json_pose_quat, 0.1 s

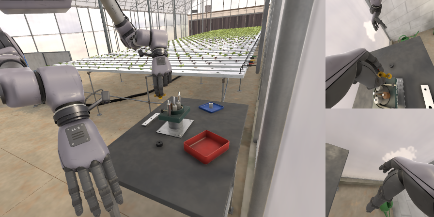R 623 -5 134, 0 0 -100, 100 0 0, 96, tips 15 -12 123, 26 105 124, 5 106 125, -16 106 122, -40 102 103. L 349 316 185, 0 1 -100, -84 55 0, 15, tips 15 -32 124, 22 -61 125, 5 -62 125, -12 -41 57, -28 -39 52. Camera 928 -34 412, -77 48 -41, 56 83 -8
{"right": {"position": [0.623, -0.005, 0.134], "rotation": [0.000, -0.707, -0.707, 0.000], "gripper": 0.096, "thumb": [0.015, -0.012, 0.123], "index": [0.026, 0.105, 0.124], "middle": [0.005, 0.106, 0.125], "ring": [-0.016, 0.106, 0.122], "little": [-0.040, 0.102, 0.103]}, "left": {"position": [0.349, 0.316, 0.185], "rotation": [0.001, -0.477, 0.879, 0.002], "gripper": 0.015, "thumb": [0.015, -0.032, 0.124], "index": [0.022, -0.061, 0.125], "middle": [0.005, -0.062, 0.125], "ring": [-0.012, -0.041, 0.057], "little": [-0.028, -0.039, 0.052]}}

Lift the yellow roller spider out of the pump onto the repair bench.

{"right": {"position": [0.623, -0.006, 0.134]}, "left": {"position": [0.341, 0.270, 0.155], "rotation": [0.001, -0.475, 0.880, 0.002], "gripper": 0.000, "thumb": [0.016, -0.039, 0.121], "index": [0.022, -0.056, 0.124], "middle": [0.005, -0.059, 0.124], "ring": [-0.011, -0.041, 0.057], "little": [-0.027, -0.040, 0.051]}}
